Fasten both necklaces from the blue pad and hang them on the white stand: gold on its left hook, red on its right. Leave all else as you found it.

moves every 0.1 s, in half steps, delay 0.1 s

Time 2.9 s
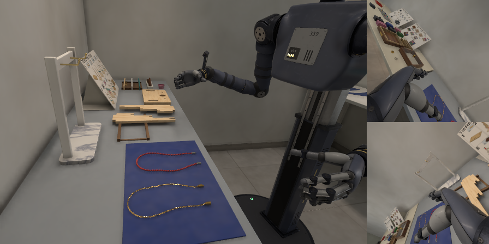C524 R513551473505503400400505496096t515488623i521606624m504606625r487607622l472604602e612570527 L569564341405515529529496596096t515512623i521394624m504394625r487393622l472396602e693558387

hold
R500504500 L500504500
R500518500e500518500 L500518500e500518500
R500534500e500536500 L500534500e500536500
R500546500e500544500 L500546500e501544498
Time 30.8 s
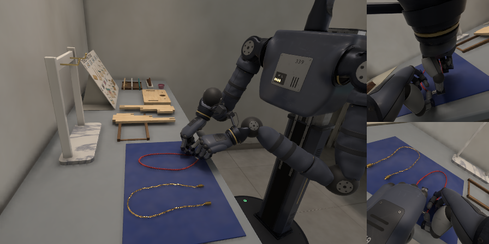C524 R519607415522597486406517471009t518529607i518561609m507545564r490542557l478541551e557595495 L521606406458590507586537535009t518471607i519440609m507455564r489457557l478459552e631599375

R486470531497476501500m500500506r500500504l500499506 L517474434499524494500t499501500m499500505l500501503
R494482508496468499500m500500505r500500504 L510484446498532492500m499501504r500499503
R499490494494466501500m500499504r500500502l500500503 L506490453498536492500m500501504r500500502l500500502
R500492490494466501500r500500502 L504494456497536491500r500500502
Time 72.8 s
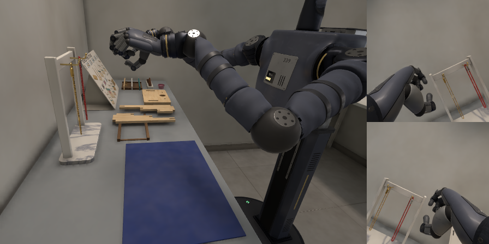C524 R438525473444570456429432482015t517526606i517568607m506543574r490540566l479539560e532546550 L455526404430570513571568517015t517474606i517432607m506456574r490460566l478461559e550544343

done
